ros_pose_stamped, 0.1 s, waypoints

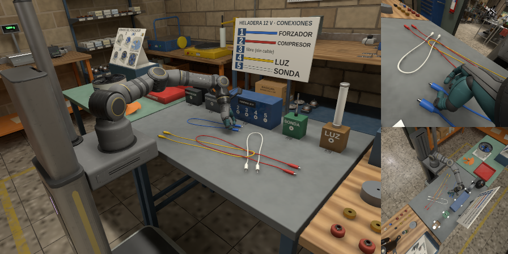R 548 -178 17, 24 -35 -90, -94 -33 -12, 12, tips 15 22 90, 14 57 91, 5 36 63. Base. Camera -281 -838 573, 58 68 -46, 73 -68 -9
pose: {position: {x: 0.5480, y: -0.1777, z: 0.0172}, orientation: {x: 0.787, y: -0.576, z: 0.207, w: 0.072}}
gripper: {position: 0.0122}
thumb: {thumb_x: 0.0147, thumb_y: 0.0217, thumb_z: 0.0902}
index: {index_x: 0.0144, index_y: 0.0565, index_z: 0.0913}
middle: {middle_x: 0.0052, middle_y: 0.0365, middle_z: 0.0627}
base: {forward: 0.0000, left: 0.0000, turn_left: 0.000}

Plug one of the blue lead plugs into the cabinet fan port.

pose: {position: {x: 0.5505, y: -0.1823, z: 0.0043}, orientation: {x: 0.784, y: -0.581, z: 0.207, w: 0.071}}
gripper: {position: 0.0125}
thumb: {thumb_x: 0.0148, thumb_y: 0.0215, thumb_z: 0.0903}
index: {index_x: 0.0145, index_y: 0.0572, index_z: 0.0913}
middle: {middle_x: 0.0053, middle_y: 0.0361, middle_z: 0.0621}
base: {forward: 0.0001, left: 0.0000, turn_left: 0.000}
